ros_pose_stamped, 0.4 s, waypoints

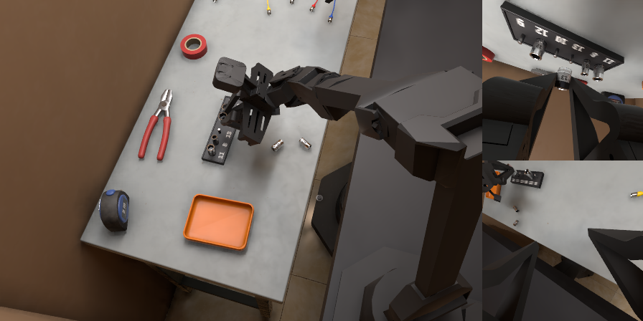R 313 -92 144, 27 51 -81, 56 -77 -30, 66. L 439 201 64, 72 4 -70, -11 99 -6, 17. Camera 235 586 735, 19 -40 -89, -95 -29 -8
right_pose: {position: {x: 0.3128, y: -0.0917, z: 0.1437}, orientation: {x: -0.918, y: -0.253, z: -0.210, w: 0.221}}
right_gripper: {position: 0.0660}
left_pose: {position: {x: 0.4389, y: 0.2010, z: 0.0644}, orientation: {x: -0.062, y: 0.919, z: -0.005, w: 0.390}}
left_gripper: {position: 0.0174}

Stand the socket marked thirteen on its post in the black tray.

right_pose: {position: {x: 0.3130, y: -0.0914, z: 0.1442}, orientation: {x: -0.918, y: -0.252, z: -0.210, w: 0.222}}
left_pose: {position: {x: 0.4498, y: 0.2083, z: 0.0525}, orientation: {x: -0.003, y: 0.909, z: -0.001, w: 0.418}}
left_gripper: {position: 0.0134}
